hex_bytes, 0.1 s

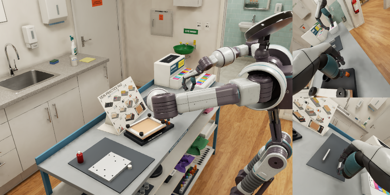R 314 859 1887, 0 100 -1, -83 0 56, 24, tips 21 35 153, 30 80 155, 6 80 154. L 140 947 1603, 3 100 7, -43 7 -90, 16, tips 21 -39 154, 34 -76 155, 9 -76 155. Base. Camera 1023, -1 44 90, 100 3 0

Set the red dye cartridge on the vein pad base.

800800800800800800CA68008008008008008008008008008037F97C9800800800DBD800800800800800800800800800800800800
